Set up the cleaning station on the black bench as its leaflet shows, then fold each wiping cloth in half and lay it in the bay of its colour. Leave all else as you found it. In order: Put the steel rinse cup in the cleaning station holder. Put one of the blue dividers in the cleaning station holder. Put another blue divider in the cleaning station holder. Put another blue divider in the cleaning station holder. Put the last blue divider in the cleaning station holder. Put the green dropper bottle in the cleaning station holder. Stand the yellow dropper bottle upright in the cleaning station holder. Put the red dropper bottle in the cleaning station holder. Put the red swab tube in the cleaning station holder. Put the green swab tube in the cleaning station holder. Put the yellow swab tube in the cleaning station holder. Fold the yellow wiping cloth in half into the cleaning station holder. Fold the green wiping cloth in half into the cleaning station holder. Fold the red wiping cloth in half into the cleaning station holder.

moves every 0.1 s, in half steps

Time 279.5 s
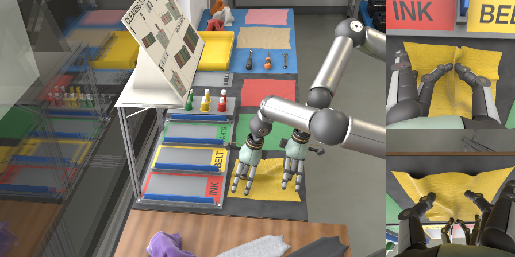C536 R568768551476597502494500400058t500461645i523601630m500536647r477602630e625662601 L528769550475597505520500598000t500516646i523413641m500498647r477422645e581675486

R502518501
R502520501
R502518501
R502514499
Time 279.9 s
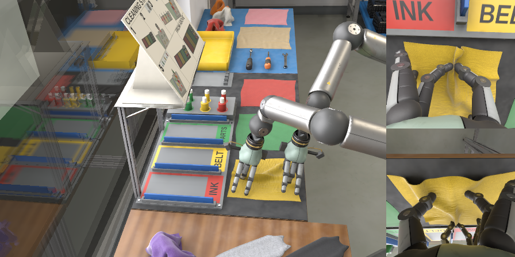C536 R568772551476597502493500400058t500461645i523601630m500536646r477602630e624665601 L529769550475597505520500598000t500516646i523413641m500498647r477422645e581675486

R502512499
Rt500501500
R502508501
Rm500501501
R502506499t500502500
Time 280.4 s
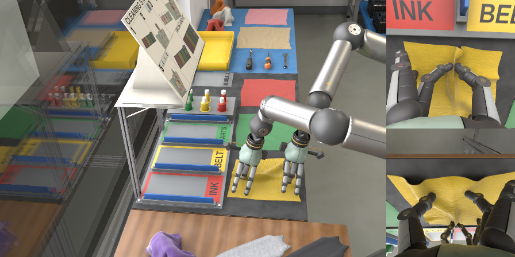C536 R568772551476597502493501400058t500461645i523601630m500536646r477602630e624665600 L529769550475597505520500598000t500516646i523413641m500498647r477422645e581675486

Rm500501501
Rm500502501
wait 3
R502506499t500504500i500501499m500497500
Rt500505500m500495500
hold
hold
R502504499500500500500
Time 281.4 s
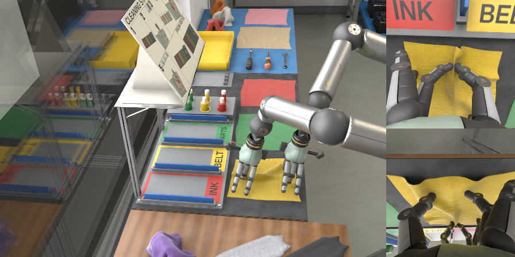C536 R568772551476597502493500400057t500461645i523601631m500536647r477602630e624665601 L529769550475597505520500598000t500516646i523413641m500498647r477422645e581675486

Rm500495500
R502506501t500505499m500492499
R504506501t500513498i500499501m500480496r500498502
Rt500522495i500496504m500468490r500495504
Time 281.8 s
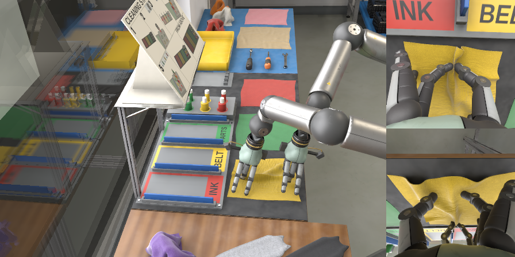C536 R568772552476597503493501400040t500465644i523600632m500523644r477600631e624665601 L528769550475597505520500598000t500516646i523413641m500498647r477422645e581675486

Rt500525494i500493506m500470489r500492506
Rt500524494i500493506m500479492r500493505
R501502496500500500500t500518495i500494505m500487496r500493505
R502502499t500513497i500495504m500491499r500493504
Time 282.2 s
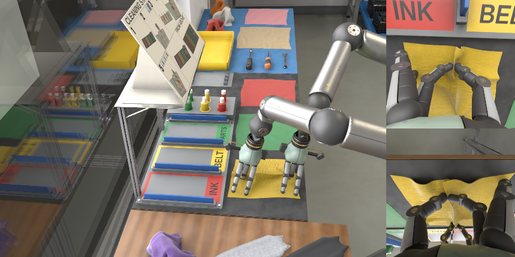C536 R568773551476597503493501400000t500485641i523592638m500502638r477591638e623665600 L528769550475597505520500598000t500516646i523413641m500498647r477422645e581675486

Rt500513496m500489497r500493504
R502504501t500514496i500497502m500488496r500493504
Rt500515495m500487495r500493504
Rt500516494m500486494r500493504
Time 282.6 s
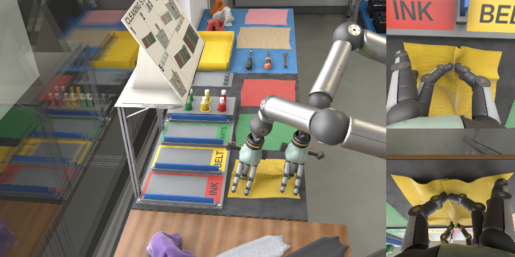C536 R568772551476597503493501400000t500486643i523589640m500502640r477583643e623665600 L529769550475597505520500598000t500516646i523413641m500498647r477422645e581675486

Rt500516493m500485493r500494503
Rt500517493
hold
R502506501m500484492 L502498499
R502502499 L502494501
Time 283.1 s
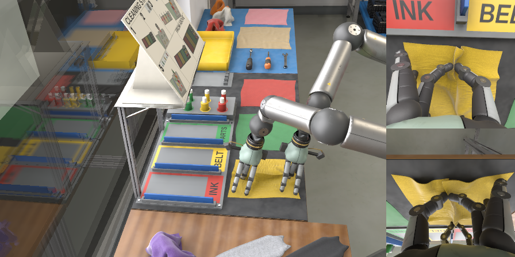C536 R568772551476597503493501400000t500487643i523588641m500502640r477578645e623665600 L529769550475597505520500598000t500516646i523413641m500498647r477422645e581675486

R501496498 L502488501
R501490496t500517492m500483491 L502482501
R503484497t500518492 L502480501
R505480497t500512495i500501499m500489496r500499500 L503480503
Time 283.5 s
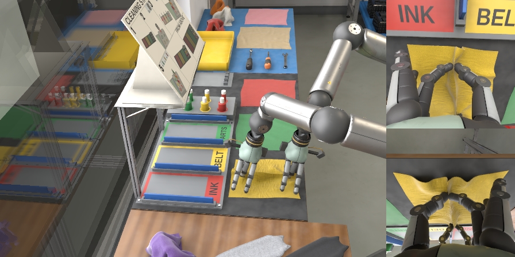C536 R568770550476597502494501400000t500488643i523587641m500503642r477578645e624664600 L528766550475597505520500598000t500516646i523413641m500498647r477422645e582673485

R502480501t500506498m500496500r500498501 L503482503
R502482499t500509497m500492498r500499500 L501482502
R501484496t500507497m500495498 L502484501
R503486497t500508497m500494498 L502486501
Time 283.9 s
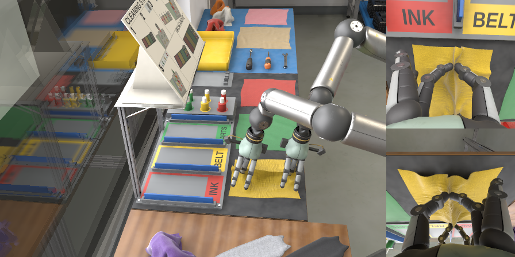C536 R568767550476597502493501400000t500488644i523584643m500504643r477576645e625662600 L529763551475597505520500598000t500516646i523413641m500498647r477422645e582671485

R502492499m500493497r500501500
R502496501 L502496501
Rt500508497m500490496
Rt500497502i500519486m500505503r500525484
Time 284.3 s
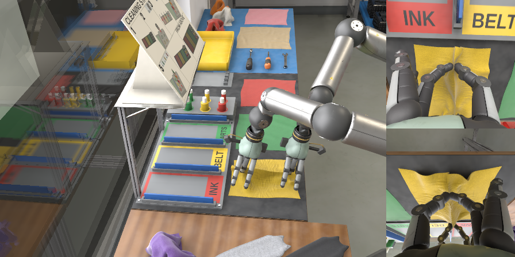C536 R568766550476597502493501400000t500490643i523585643m500503644r477579645e625661600 L528762551475597505520500598000t500516646i523413641m500498647r477422645e582671486

Rt500501502m500502503
Rt500502501m500500502
Rt500499500m500504501
Rt500495500m500508500
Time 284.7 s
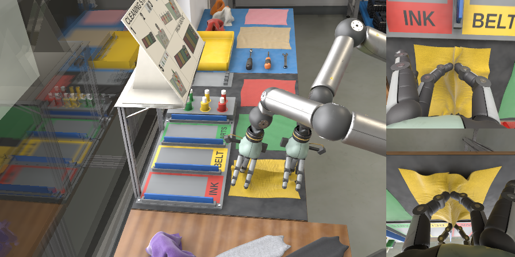C536 R568766550476597502493501400001t500489645i523602630m500507646r477602630e625661600 L528762551475597505520500598000t500516646i523413641m500498647r477422645e582671486

R501498502498502501500t500492500m500511500
R501498502498504501500t500489500m500512500
Rt500488500m500512500
Rt500488500m500512500
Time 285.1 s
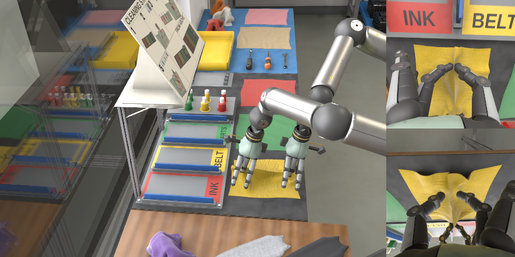C536 R568766550476597502492500400026t500478645i523602629m500521646r477602630e625662601 L528762551475597505520500598000t500516646i523413641m500498647r477422645e582671485

Rt500488500m500512500
R501500502t500488500m500511500
R502504507t500491500m500508500
Rt500494500
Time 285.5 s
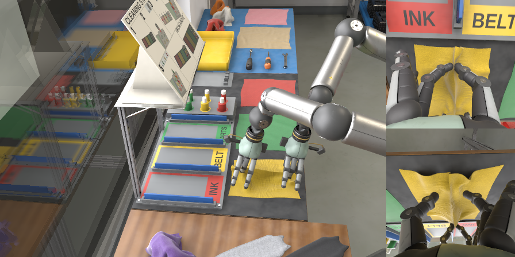C536 R568767551476597502492500400050t500466645i523602629m500533646r477602630e625662601 L528762551475597505520500598000t500516646i523413641m500498647r477422645e582671485

hold
hold
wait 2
R500500500
hold
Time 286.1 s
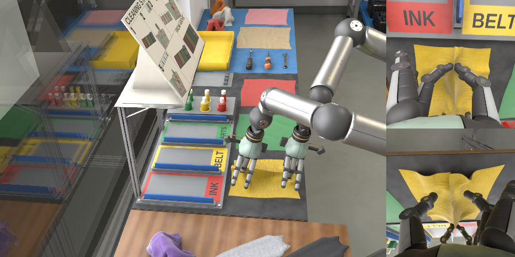C536 R568767551476597502492500400053t500464645i523602629m500534646r477602630e625662601 L528762551475597505520500598000t500516646i523413641m500498647r477422645e582671485

R502500501
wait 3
R502500501
R500506500
R496510499502498499500
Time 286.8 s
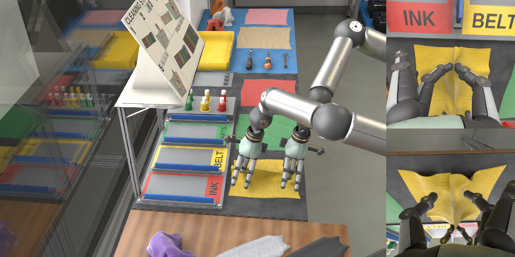C536 R567768551476597502492500400053t500464645i523602629m500534646r477602630e625663601 L528762551475597505520500598000t500516646i523413641m500498647r477422645e582671485

R496512499
R497514497
R501514498
R502514501
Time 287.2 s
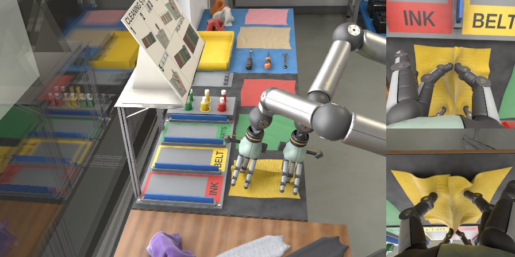C536 R567771550476597503493501400053t500464645i523602629m500534646r477602630e623665600 L528762551475597505520500598000t500516646i523413641m500498647r477422645e582671485

R502512501
R502510501
R502510501
R502506501m500501501
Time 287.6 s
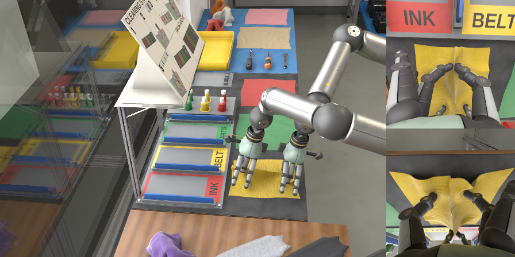C536 R567772550476597503493501400053t500463645i523602629m500534646r477602630e623666600 L529762551475597505520500598000t500516646i523413641m500498647r477422645e582671486

hold
R502504501m500502501
R502502501
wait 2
Rt500502500m500498501
R502500501t500505500m500495500
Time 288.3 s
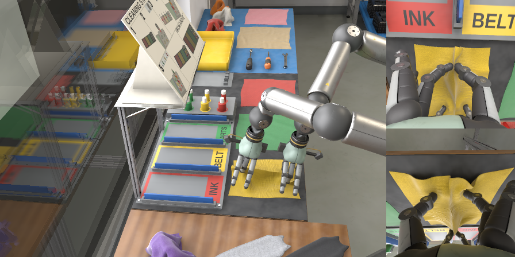C536 R567772550476597503493501400052t500464645i523602629m500533647r477602630e623666600 L528762551475597505520500598000t500516646i523413641m500498647r477422645e582671486

hold
R503502503t500505500m500495500
Rt500505500m500495500
Rt500505500m500495500
R502502501t500505500
Rt500505500m500495500
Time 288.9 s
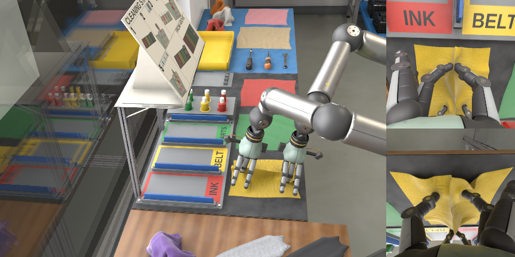C536 R566772551476597503493501400044t500468645i523602629m500530647r477602630e623666600 L528762551475597505520500598000t500516646i523413641m500498647r477422645e582671486

Rt500506500m500495500
Rm500495500
Rt500506500m500494500
R502500499t500506500m500494500
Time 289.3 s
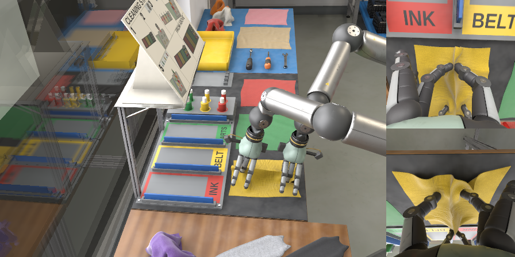C536 R566772551476597503493501400037t500472646i523602629m500526647r477602630e623666600 L528762551475597505520500598000t500516646i523413641m500498647r477422645e582671486

Rt500507499m500494499
R502502499t500507499m500494499
Rt500507499m500494500
hold
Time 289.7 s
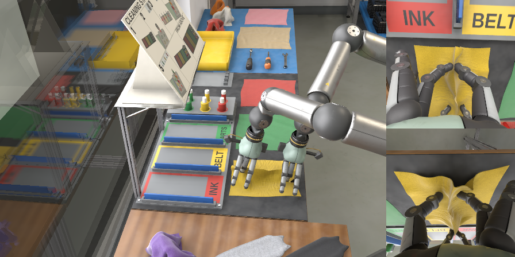C536 R566772551476597503492502400026t500476645i523602629m500519647r477602630e623666600 L528762551475597505520500598000t500516646i523413641m500498647r477422645e582671486

Rt500506499m500495500
Rt500506500m500495500
Rt500506500m500494500
Rm500495500
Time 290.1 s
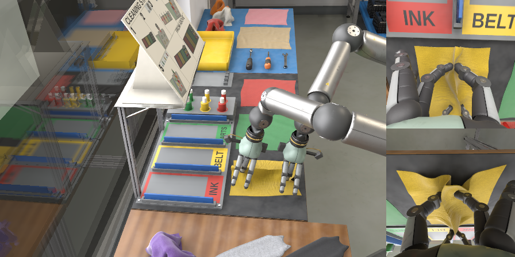C536 R567772551476597503492502400017t500479646i523602629m500514647r477602630e623666600 L528762551475597505520500598000t500516646i523413641m500498647r477422645e582671486

Rt500507499m500494500
Rt500507499m500494500
Rt500507499m500494500
R503500497t500507499m500494499
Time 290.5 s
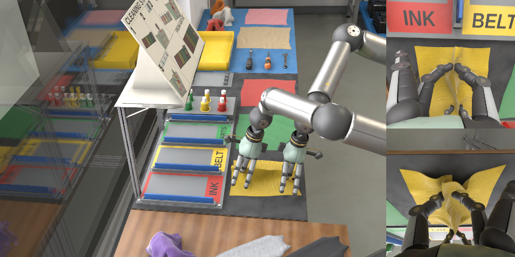C536 R566772551476597503493501400008t500482646i523602629m500509647r477602630e623666600 L528762551475597505520500598000t500516646i523413641m500498647r477422645e582671486

Rt500507499m500493499
R502502501t500506499m500493499
Rt500501499
Rt500505498m500494497
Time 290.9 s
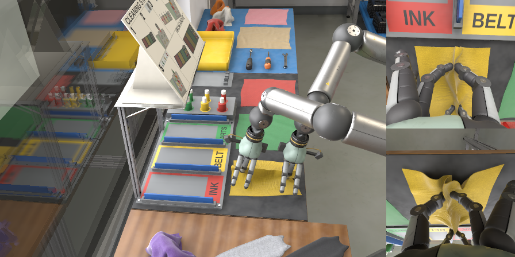C536 R567772550476597503493501400004t500484646i523602629m500506648r477602630e623666600 L529762551475597505520500598000t500516646i523413641m500498647r477422645e582671485

R502502501t500508497i500498502m500489495r500498502
Rt500511496i500494505m500486493r500494505
Ri500492507
Rr500494505
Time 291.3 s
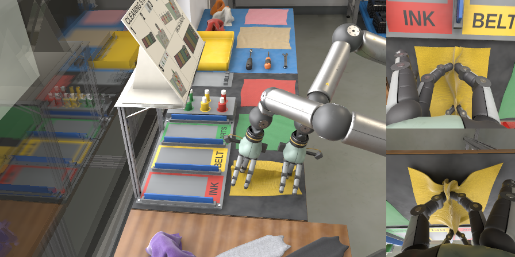C536 R566772551476597503493501400000t500486645i523596635m500504647r477597634e623666600 L528762551475597505520500598000t500516646i523413641m500498647r477422645e582671486

Ri500494505r500494505
Ri500494504r500494505
R502502499r500494504
Ri500498502
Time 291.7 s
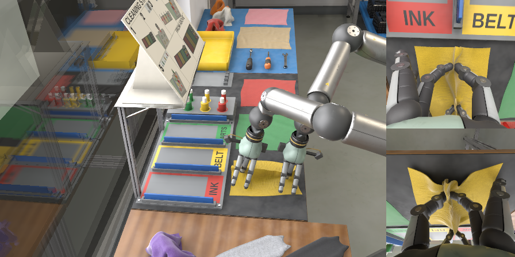C536 R566772551476597503493501400000t500486645i523587641m500504647r477588640e623666600 L528762551475597505520500598000t500516646i523413641m500498647r477422645e582671486

hold
hold
Ri500500499
R504498501i500498501 L502496501
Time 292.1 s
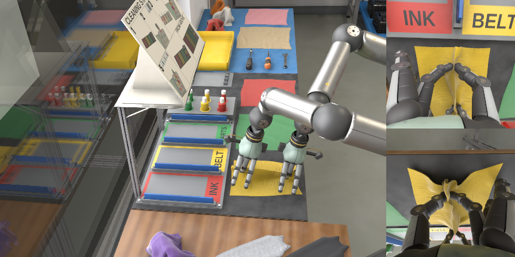C536 R566772550476597503493501400000t500486645i523588640m500504647r477585643e623666600 L528762551475597505520500598000t500516646i523413641m500498647r477422645e582671486

R504490499499502502500i500496502 L502492501
R504478499499502504500t500508497i500494503m500488494 L502484499503500503500
R504466499498502508500t500506498m500492496 L504478499506498508500
R505462497498504512500t500504499i500498501m500494498r500506496 L504472499507496511500
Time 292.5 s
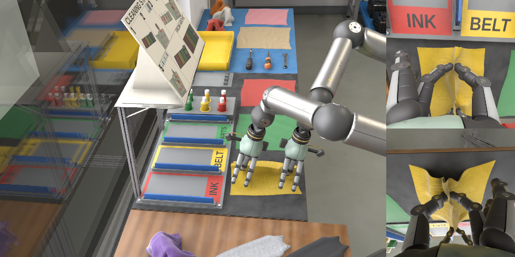C536 R567767550472596502491500400000t500487645i523582643m500504647r477585643e624664601 L529759551471595508519498598000t500516646i523413641m500498647r477422645e582669483

R505464497497506516500i500503498m500494497r500508495 L504468501511496512500
R505466497497506518500i500505497r500508494 L502466501512494514500
R504468499496506520500i500505497r500507495 L502468501512494514500
R504470499498506520500 L502470501514494515500
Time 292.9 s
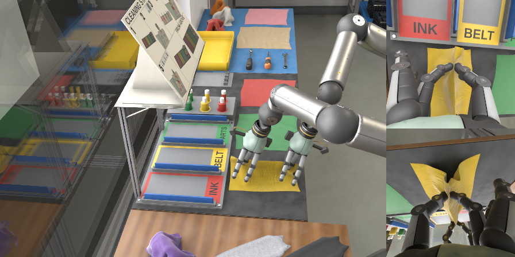C536 R567760550459591502487496401000t500487645i523587641m500504647r477590639e627660605 L528752551461591515516491598000t500516646i523413641m500498647r477422645e582666475

R504472499496506520500i500502499r500505496e511482505 L504472501514494517500
R505474497497504518500i500502499e510484507 L504474499514496517500
R504478499497502518500e510490509 L502476499514496515500
R502480499497502516500e506494506 L502478501514496515500
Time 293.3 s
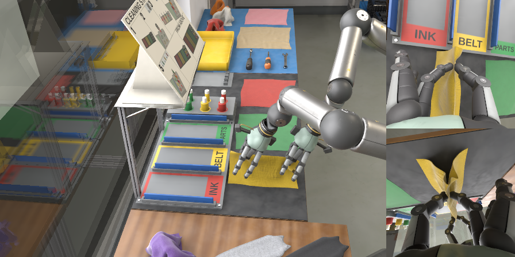C536 R568755549447585501485491402000t500487645i523589639m500504647r477590639e630656607 L528746551450583523514482597000t500516646i523413641m500498647r477422645e583664468

R502480499497502516500 L504480501514496517500
R502478499497502516500 L504480501516496517500
R504480499497502516500 L504480501516496515500
R504482499497502516500 L502480499512496514500
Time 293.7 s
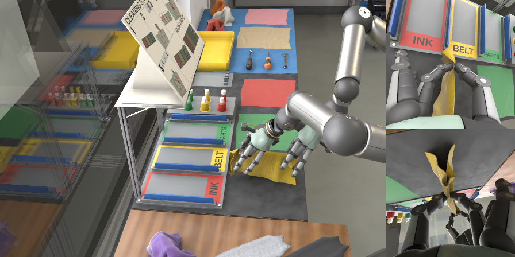C536 R568750549438578500484487402000t500487645i523589639m500504647r477590639e631654608 L528742551440574530514472595000t500516646i523413641m500498647r477422645e583664461

R504486499498500512500 L502484501509498511500
R504490501498500508500 L502490501508498509500
R502494501499500504500 L504494501
hold
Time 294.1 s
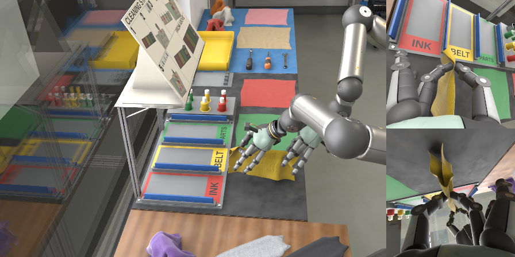C536 R568748549434575499485486402000t500487645i523589639m500504647r477590639e632653608 L528740552436569532514469594000t500516646i523413641m500498647r477422645e583664459

L502498501
hold
hold
hold
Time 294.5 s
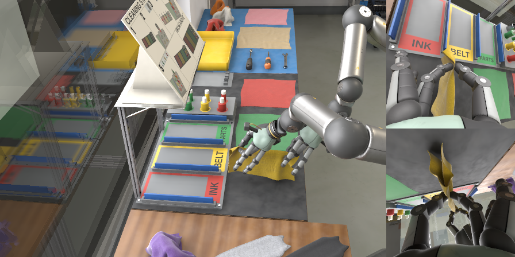C536 R568748549434575499485486402000t500487645i523589639m500504647r477590639e632653608 L528740552436569532514469594000t500516646i523413641m500498647r477422645e583664459

hold
L500498500
hold
hold
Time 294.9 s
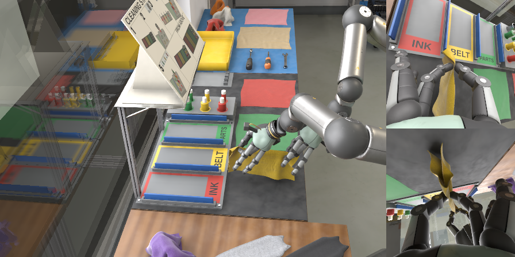C536 R568748549434575499485486402000t500487645i523589639m500504647r477590639e632653608 L528740552436569532514469594000t500516646i523413641m500498647r477422645e583664459

hold
hold
hold
hold
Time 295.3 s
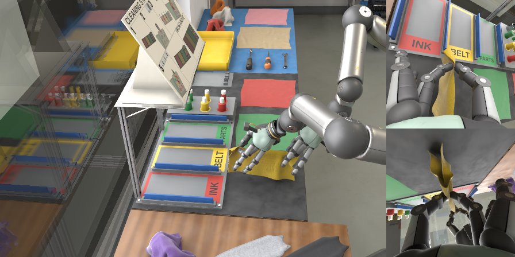C536 R568748549434575499485486402000t500487645i523589639m500504647r477590639e632653608 L528740551436569532514469594000t500516646i523413641m500498647r477422645e583664459

hold
hold
hold
hold
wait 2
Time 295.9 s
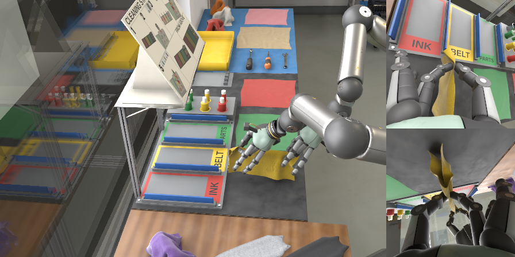C536 R568748549434575499485486402000t500487645i523589639m500504647r477590639e632653608 L528740551436569532514469594000t500516646i523413641m500498647r477422645e583664459

B502496500
B506484500
B511471500
B513465500
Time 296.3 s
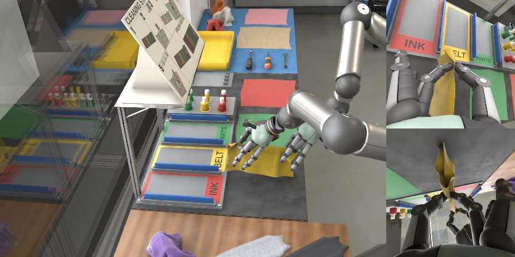C536 R567748557434575499485486402000t500487645i523589639m500504647r477590639e632653615 L528740560436569533514469594000t500516646i523413641m500498647r477422645e583664466

B511470500
B506485500
L503496484 B507498500
B517506501
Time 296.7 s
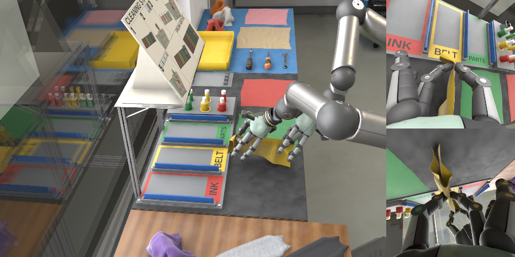C536 R566748565433575499486486402000t500487645i523589639m500504647r477590639e631653624 L527740567435569532514469594000t500516646i523413641m500498647r477422645e582664475

B529508501
B536507500
B537506499
B531504500
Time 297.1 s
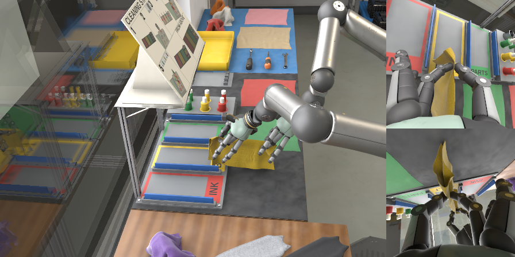C536 R549749567434575499485486402000t500487645i523589639m500504647r477590639e616654626 L509741570436570532514469594000t500516646i523413641m500498647r477422645e567664476

B518502500
hold
hold
B499501500
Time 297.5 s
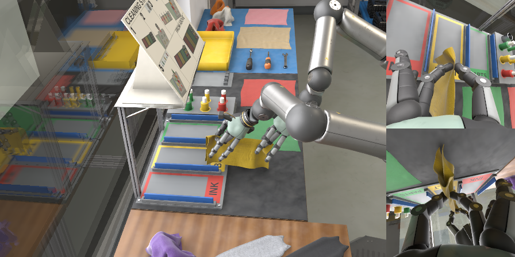C536 R548748566433575499486486402000t500487645i523589639m500504647r477590639e612653626 L509739569435569532514469594000t500516646i523413641m500498647r477422645e563664477

B502501500
B505501500
B506501500
B506501500
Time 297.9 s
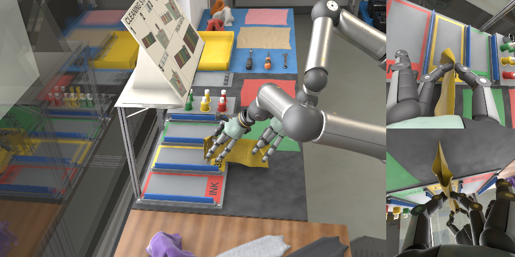C536 R545749567434575499485486402000t500487645i523589639m500504647r477590639e610654627 L505741570436570532514469594000t500516646i523413641m500498647r477422645e561664477

B506501500
B506501500
B507501500
B508501500
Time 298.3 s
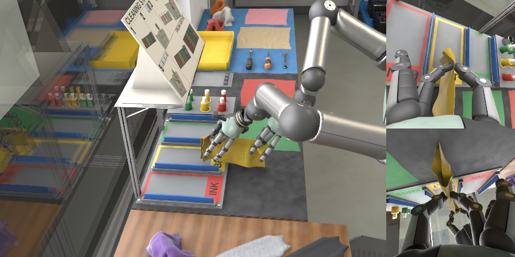C536 R543748567434575499485486402000t500487645i523589639m500504647r477590639e607653627 L503740570436569532514469594000t500516646i523413641m500498647r477422645e559664478

B509502500
B509502500
B510502500
B510502501
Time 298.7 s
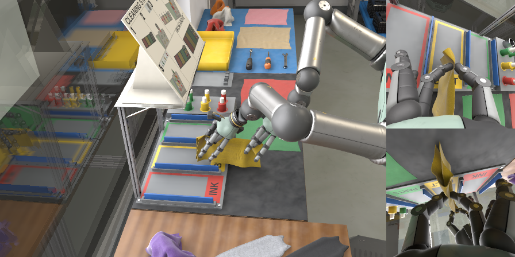C536 R538748568434575499485486402000t500487645i523589639m500504647r477590639e603653628 L499740571436569532514469594000t500516646i523413641m500498647r477422645e554664478

B510502501
B510501500
B510502500
B511502500
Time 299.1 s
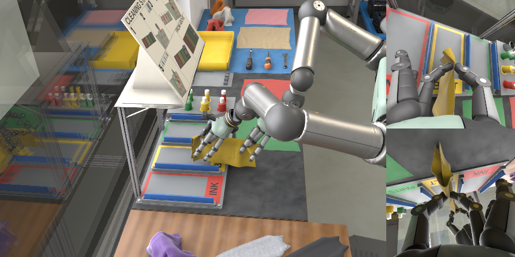C536 R534748569434575499486486402000t500487645i523589639m500504647r477590639e599653628 L494740571436569532514469594000t500516646i523413641m500498647r477422645e550664479

B511502500
B510502500
B510502500
B510502500
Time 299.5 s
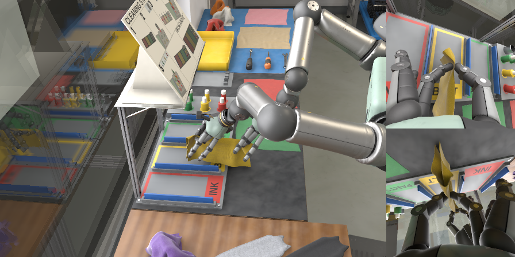C536 R529748569434575499486486402000t500487645i523589639m500504647r477590639e594653629 L490740572436569532514469594000t500516646i523413641m500498647r477422645e545664479

B509501500
B508501500
B509502500
B508502500
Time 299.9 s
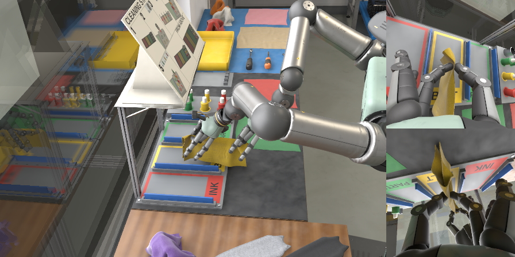C536 R525748570434575499486486402000t500487645i523589639m500504647r477590639e590653629 L486740573436569532514469594000t500516646i523413641m500498647r477422645e541664480

B507501500
B507501500
B506501500
B505501500
